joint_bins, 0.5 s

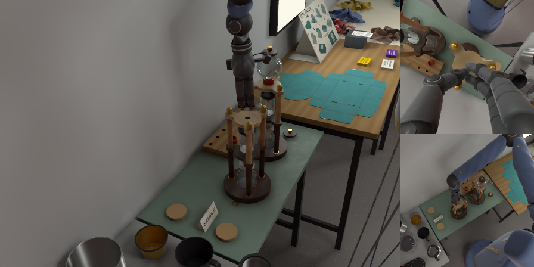R joints 102 18 -113 115 -70 7 71, 605 8 325, -8 -3 -100, -41 91 1, 0, tips 0 -8 176, 15 6 178, -15 6 178. Torso joints 931. Base. Camera 163 998 946, 44 -70 -56, -87 -50 -7

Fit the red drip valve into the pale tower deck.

132 137 125 125 127 130 100 47 128 108 129 128 147 129 128 148 129 128 128 128 128
